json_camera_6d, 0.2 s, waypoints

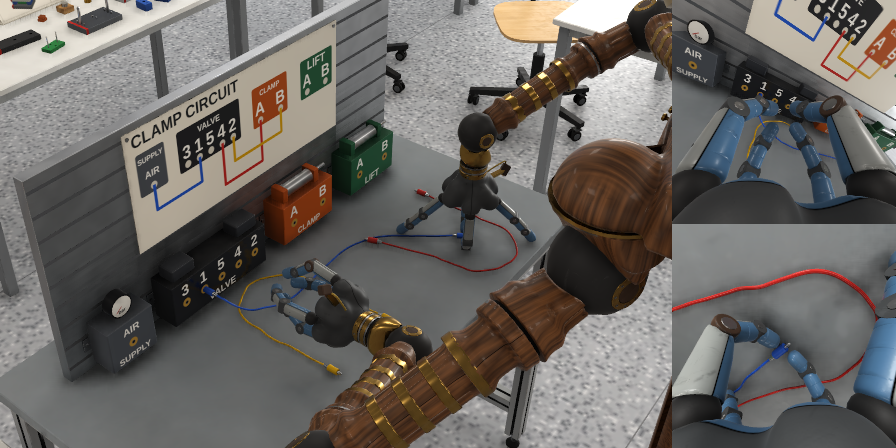R 292 33 2074, -1 79 61, -9 61 -79, 23, tips 0 -22 162, 146 0 157, 0 21 162, -145 0 159. L -88 119 1721, -75 -34 57, 14 -92 -36, 31, tips 0 25 179, 25 0 179, 0 -25 179, -25 0 179. Base. Camera 1286, 0 -79 -61
{"right": {"position": [0.292, 0.033, 2.074], "rotation": [0.996, 0.063, -0.070, -0.094, 0.607, -0.789], "gripper": 0.023, "thumb": [0.000, -0.022, 0.162], "index": [0.146, 0.000, 0.157], "middle": [0.000, 0.021, 0.162], "ring": [-0.145, 0.000, 0.159]}, "left": {"position": [-0.088, 0.119, 1.721], "rotation": [-0.645, 0.193, -0.739, 0.142, -0.921, -0.364], "gripper": 0.031, "thumb": [0.000, 0.025, 0.179], "index": [0.025, 0.000, 0.179], "middle": [0.000, -0.025, 0.179], "ring": [-0.025, 0.000, 0.179]}, "base": [0.000, 0.000, 0.000]}

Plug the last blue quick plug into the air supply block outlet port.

{"right": {"position": [0.292, 0.034, 2.075], "rotation": [0.995, 0.063, -0.071, -0.095, 0.606, -0.790], "gripper": 0.025, "thumb": [0.000, -0.022, 0.163], "index": [0.146, 0.000, 0.157], "middle": [0.000, 0.021, 0.163], "ring": [-0.146, 0.000, 0.158]}, "left": {"position": [-0.070, 0.119, 1.719], "rotation": [-0.639, 0.309, -0.705, 0.086, -0.881, -0.465], "gripper": 0.031, "thumb": [0.000, 0.024, 0.179], "index": [0.025, 0.000, 0.179], "middle": [0.000, -0.026, 0.179], "ring": [-0.025, 0.000, 0.179]}, "base": [0.000, 0.000, 0.000]}
